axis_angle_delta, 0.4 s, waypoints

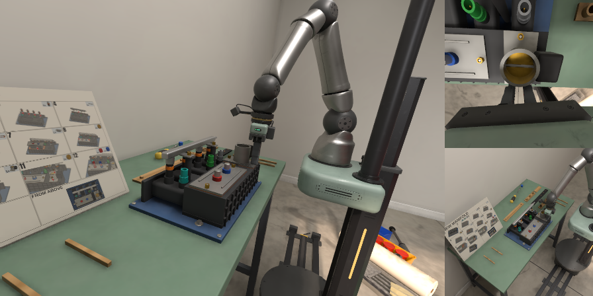R 280 294 107, 0 0 -100, 12 -99 0, 15. Base. Camera 136 960 311, 35 -90 -26, -91 -39 12

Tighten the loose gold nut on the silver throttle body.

position: 0.1 -0.1 0.0; rotation: 0.00 0.00 1.00 25.9; gripper: 0.0
base: 0.0 0.0 0.0
